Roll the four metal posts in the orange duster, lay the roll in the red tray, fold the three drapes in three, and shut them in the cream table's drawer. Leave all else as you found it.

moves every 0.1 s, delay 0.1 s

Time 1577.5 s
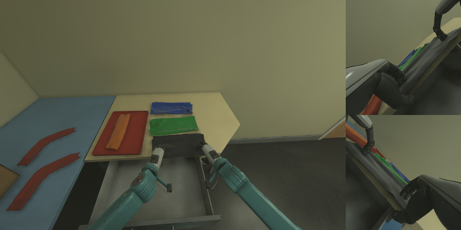C541 R536647341485587547472450582042t515518624i521575625m504575625e591611238 L485647335506587550489550414041t515481624i521425625m504425625e430617236 E500541

L500500500
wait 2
R500501500 L500501500
L500502500
R500501500 L500502500
R500501500 L500502500
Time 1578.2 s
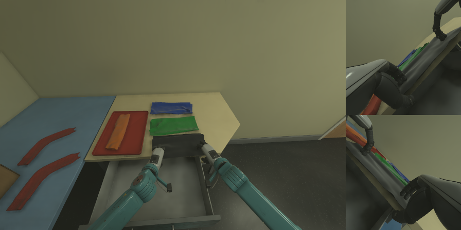C541 R536647341485587547472450582042t515518624i521575625m504575625e591611238 L485647335506587550489550414041t515481624i521425625m504425625e430617236 E500541

R500502500 L500502500
L500502500
R501501498 L500502499
R501502497 L500502497
R500501496 L500502497
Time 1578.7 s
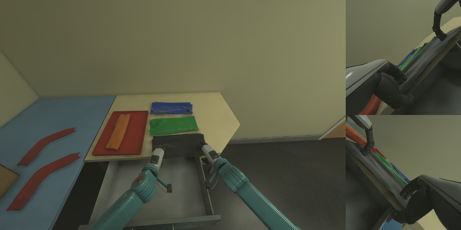C541 R537648340485587548472450582043t515518624i521576625m504576625e591611237 L485648335506586550489550414042t515481624i521424625m504424625e430617235 E500541

R500501496 L500502497
R500501496i500499500 L500502497i499501500
R500502495m500498500 L500502496m500502500
R501501495 L500502496
R501501496 L500502496
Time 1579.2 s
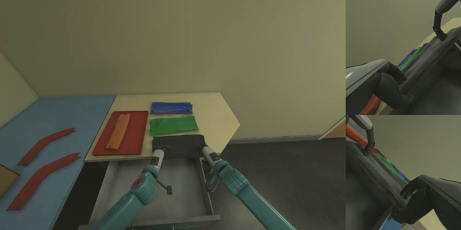C541 R537648338484586548472450582043t515518624i521576625m504576625e591611235 L485648333506586550489550414042t515481624i521424625m504423625e430617234 E500541

R501502496 L500503497m500503500
R500502496i500498500m500498500 L500503497i500502500
L500502497
Rm500497500 Li501502500m500504500
hold
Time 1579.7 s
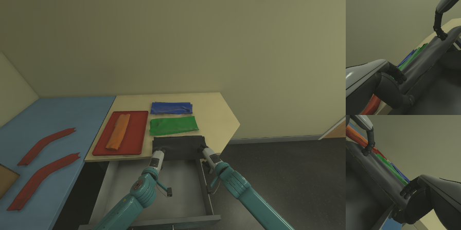C541 R537648336484586548472450582043t515518624i521576626m504576626e591611233 L485648332506586550489551414042t515481624i521425626m504424626e430617233 E500541

Lm500504499
Lm500504499
Rt500502500i500496499m500495499 Lt500499501i500504500m500505499
R500501501502500501500t500504501i500494500m500494500 L499503501502500499500t500496501i500506500m500501500
R500501502506500503500 L499502502506500499500e498500497
R500501503508500503500t500504500i500496500m500495500 L499502502508500499500t500495500i500506500e496499499
R500501503509500503500t500506500i500495500m500494500 L499502503509500498500t500498500i500503500e495499501
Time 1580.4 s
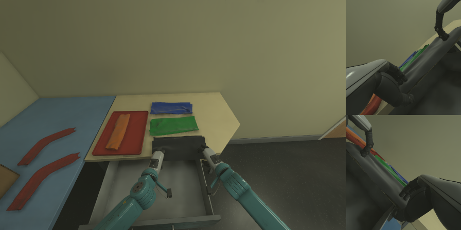C541 R537647337482581555474442577033t515522625i521570625m504571626e588613230 L485648333508581558490558420034t515477625i522430626m504425625e430617232 E500541

R501501504509500503500t500505499i500497499m500498499 L499501504509500498500t501495499i499505499m500503500e497500501
R500500503508500503500t500501500i500499500m500498500 L499501503509500499500t500498500i499503500m500502500e499500500
R500500502505500502500t500503499i500498499m500498499 Lt500497500m500505500
Rt501509498i500494499m500496499 L500500500502500500500m500505500
R500500500501500500500t500501500i500499500m500499500 Lm500505500
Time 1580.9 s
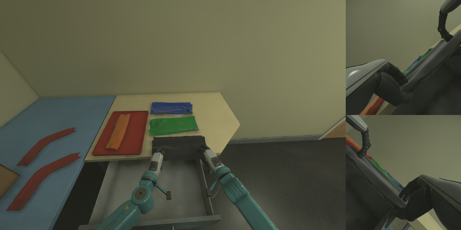C541 R537647339479575563476434571023t516528624i521566625m504567625e582615227 L485648334509575566490566426027t515474625i521433626m504430625e429617232 E500541

Rt500507499i500496500m500498500 Lt501493498i500507498m500502499
Rt500511497i500493498m500496499 Lt501487497i500511497m500503499
Rt500510498i500494499 Lt501490498i500509498m500501499
Rt500504499i500497499 Lt500497499i500505499
R500500501498500500500t500503499i500496499m500497499 L500501501498500500500t500496499i500506499m500501500
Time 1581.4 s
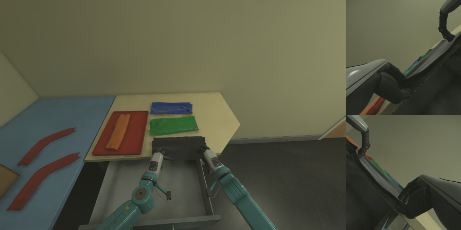C541 R537647339478574563476433570009t516538622i521562624m504563624e582615227 L485647334509574566491567426014t516464623i521438625m504433624e429617232 E500541

R500499502494500499500t501509497i499491498m500495499 L500499502494500501500t501490497i500511497m500504499
R500497502491500497500t501510497 L500497502491500501500t501487496i499512496
R500496502490500496500t501509497i499492497m500496499 L500497502489500502500i499512496m500504499
R500497502489500496500t501508497i500491497m500496499 L500496502489500502500t501490496m500504499
R500496503489500496500 L500496503489500502500t501491497i500511497
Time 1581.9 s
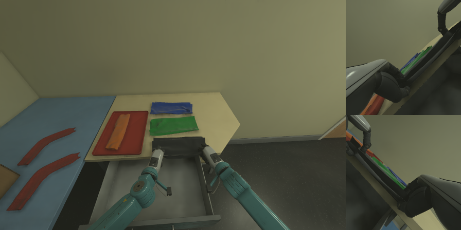C541 R536646339482584552473446579001t516543621i521559624m504559623e590612234 L485646335507584554490555417005t516459621i521442624m504437624e427616237 E500541

R500495503489500497500t501506498m500497500 L500496503488500502500
R500496502490500497500i500493498 L500496503489500501500t501491497
R500497501492500497500t500503499i499494498 L500497502492500501500t500491497m500502500
Rt500501500i499496499m500499500 Lt500493498i499509497
Rt499498501i500498500m500500501 Lt500495499i499507498m500501501
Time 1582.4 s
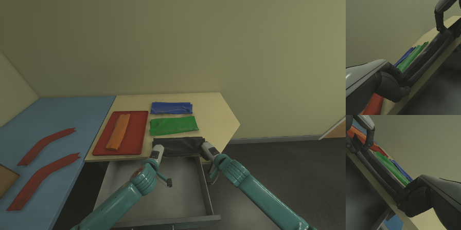C541 R536644339487591538471460587001t516542621i521558624m504557624e595608242 L485644335505591541489541410003t517459622i522443625m504439624e426615243 E500541

Rt499497502i500499501m500501501 Lt499497499i499506498
Rt499496501 Lt499499500i499504499m500499501
Rt499497501 Lt499500500
R499499501499499500500t500503500i500497499m500498500 L500499500498500500500t500495499i499506498m500501500
R499497502496499499500t501511497i500493497m500496498 L501498501495500501500t501488496i499511496m500504498
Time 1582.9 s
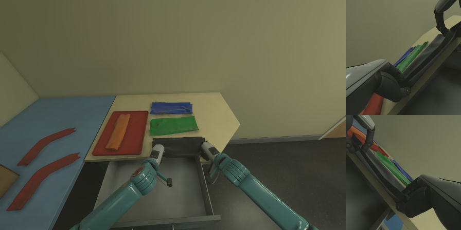C541 R536644339487592537470461587003t516539623i521556625m504557625e595608243 L485644335505592539489539409005t516461623i521443625m504439625e426615243 E500541

R499496503494500498500t502516494i499490496m500494498 L501497503494500501500t501485495i499512496
R498496503493500498500t501515494i499490496m500494498 L501496503493500501500m500504498
R498496503493500498500 L500496502492500501500i500513495
R499496502493500498500 L500496502492501501500t501486494
R500498501495500498500 L501497502495501501500t501485494i500514495m500503499
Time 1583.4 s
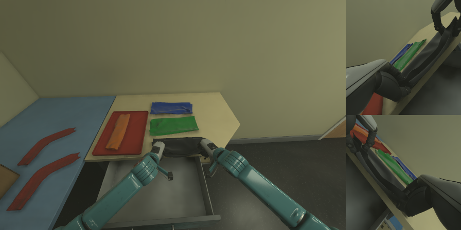C541 R536642340490596527469472591000t515541623i520556624m504556625e596606250 L485643336504596527488528405002t516460623i521444625m504441624e427613249 E500541

R500499501t502515494 L500498501498500500500i499513495
hold
Lm500504499
Ri500489496 L500500500
Li499514495
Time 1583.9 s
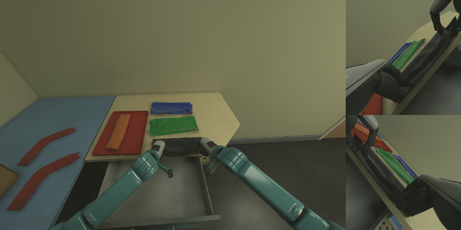C541 R536642340491596525469474591000t515541623i520556624m504556625e596605251 L485642336504597526488526404002t516460623i521444625m504442624e428613250 E500541

hold
Rm501494497
Lt501484494
hold
hold
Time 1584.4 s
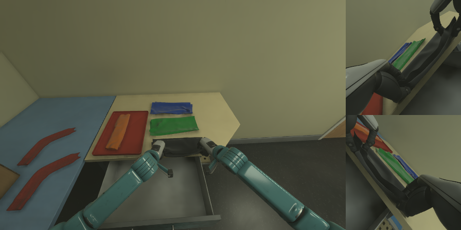C541 R536642341491596525469474591000t516541623i521555625m505556625e596605251 L485642336504597526488526404002t516460623i521444626m504442624e428613250 E500541

Lm501504499
R500499499 L500499500i499514494
R500498499 L500498500
R500495499 L500495499m500504498e497498504
R500492498 L500491498
R500489497 L500488498500500501500
R500486497 L500486497
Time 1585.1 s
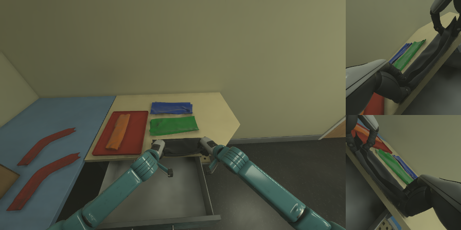C541 R536639339491596525469474591000t516541623i521555625m505556625e596605251 L485639335503597526488526404001t515460623i522445625m504442624e427613251 E500541

R501485497499500500500 L501484497
R501485496 L500485497
R500485496e506495503 L500485497
R500485496 L500485496
R500485495 L500485495
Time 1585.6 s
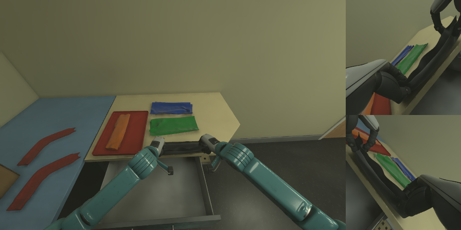C541 R536631338491597524469474591000t516541623i521555625m505556625e599603253 L485631334503597526488526404001t515460623i522445625m504442624e427612253 E500541

R500485494 L500485495
R500486493 L500486493
R500487492 L500487492
R499488490 L499488491
R499489490 L499489490
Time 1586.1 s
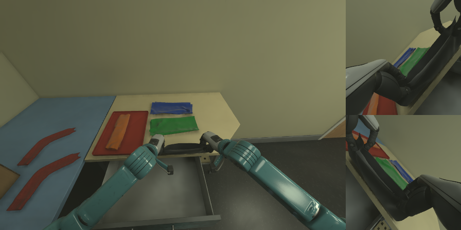C541 R536623333491597524469474591000t516541623i521555625m505556625e601602252 L485623330503597526488526404001t515460623i522445625m504442624e427612253 E500541

R497492490 L497492490
R495495491500501500500 L495495490
R492499491 L492499491
R490502491 L490502491500501500500
R489504491 L489504491
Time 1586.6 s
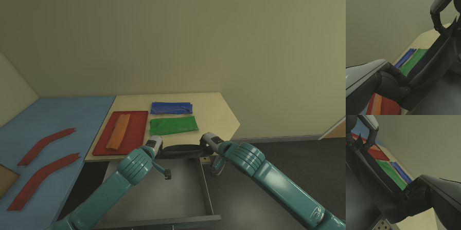C541 R533621329492597525470474592000t516541623i521555625m505556625e599603251 L483621325503597526487526404001t515460623i522445625m504442624e424613249 E500541

R488505491500501500500 L488505491
R488506492 L488506492
R488507494 L488508494500501500500
R489509496 L489509496
R489511497501501500500 L489510498e485497493
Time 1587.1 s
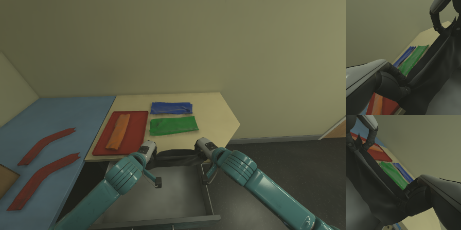C541 R527624325492597525471474592000t516541623i521555625m505556625e594607249 L476624321504597526486526404001t515460623i522445625m504442624e417612243 E500541

R489512499 L489511499501500500500
R489512500 L489512500
R490512500501500501500 L490512500501501500500
R490512500 L490512500501501500500
R490512500501500500500 L489513500501500500500
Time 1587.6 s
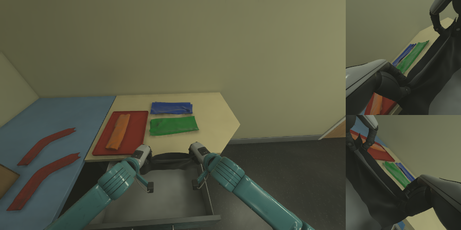C541 R522631324491596526472472592000t516541623i521555625m505556625e589610247 L471630321504596527485527405001t515460623i522445625m504442624e410611239 E500541

R490512501501500500500 L489512501501500500500
R490512501502501500500 L490512500501501500500
R490512500 L490512500502501500500
R490512500501500501500 L490513500
R492512501501500501500e495502499 L491513501501500499500
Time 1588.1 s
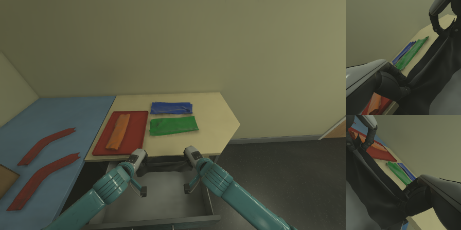C541 R516637325491596528473470591000t516541623i521555625m505556625e584612245 L465637321504596529484530406001t515460623i522445625m504442624e405609234 E500541

R494514501e496502499 L494513502501500499500
R496514502501500500500 L496515502501500500500
R498515502502500500500 L497515502501500500500
R499515502 L498515502501500500500
R500516502501500501500 L499516502501500500500
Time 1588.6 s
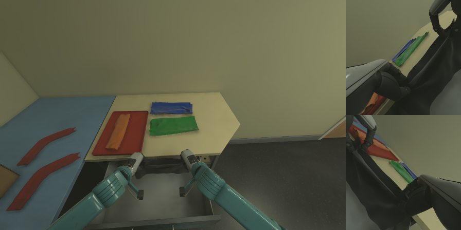C541 R514644326491595531473468591000t516541623i521555625m505556625e582613243 L463644322505595531485531406001t515460623i522445625m504442624e405609231 E500541

R500516502 L500516502502500500500
R500515502501500500500 L500514502
R499512502501500500500 L500512502
R500510502 L500510502
R500507501501500500500 L500507501501500500500
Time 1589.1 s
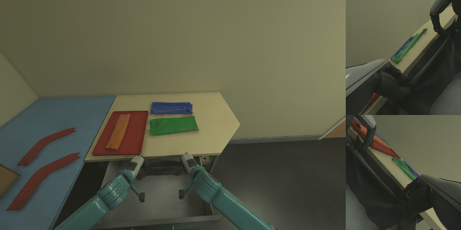C541 R513652327490594532473467590000t516541623i521555625m505556625e580614242 L463652323505594533484533407001t515460623i522445625m504442624e408610230 E500541

R500504501 L500504501
hold
hold
hold
hold
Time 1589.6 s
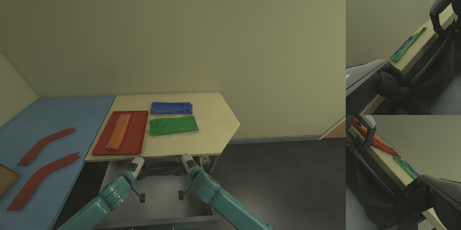C541 R513654327490594533473466590000t516541623i521555625m505556625e580614241 L463653323505594534485534407001t515460623i522445625m504442624e408611230 E500541

hold
hold
hold
hold
hold
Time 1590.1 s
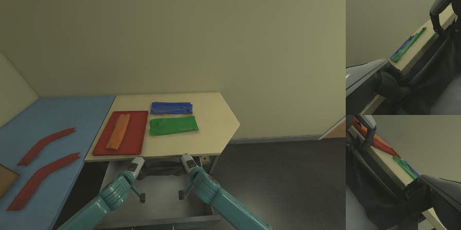C541 R513653327490594533473466590000t516541623i521555625m505556625e580614241 L463653323505594534485534407001t515460623i522445625m504442624e408611230 E500541

hold
hold
hold
R500502499 L500502499e498498502
R500505498 L500505498
R500508497 L500508498
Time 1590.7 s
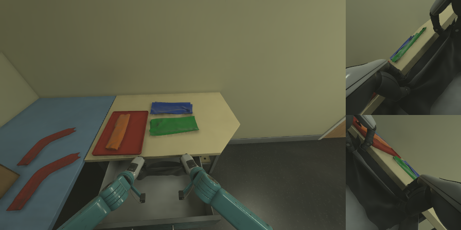C541 R513655327490594533473466590000t516541623i521555625m505556625e580614241 L462655323505594534484534407001t515460623i522445625m504442624e408610230 E500541

R501510497 L500510497500500499500
R501511496 L500511496
R500510494 L500511495
R500509493499500500500 L501509493499500500500
R501508492 L501508491498500500500
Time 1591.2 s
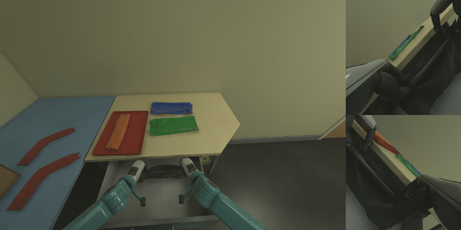C541 R514660325490594532473466590000t516541623i521555625m505556625e579615238 L463660321506594534485534407001t515460623i522445625m504442624e409611227 E500541

R501508491498500500500 L501508490
R501508490 L500508491499500500500
R500507490498500500500 L500508491498500501500
R500507491498500499500e503500498 L501508491497500501500
R501508491497500499500 L501507491497500501500
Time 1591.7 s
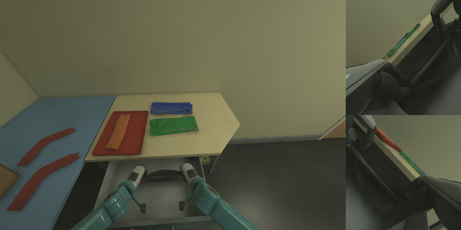C541 R514664320490595529473469591000t516541623i521555625m505556625e580615235 L463664316505595530485531406001t515460623i522445625m504442624e410611224 E500541

R501508491496500499500 L501507491496500500500
R501508491496500499500 L501507491496500500500
R500508491496500499500 L500508491496500501500
R500508491496500499500 L500508491496500501500
R500507491496500498500 L501508491495500501500
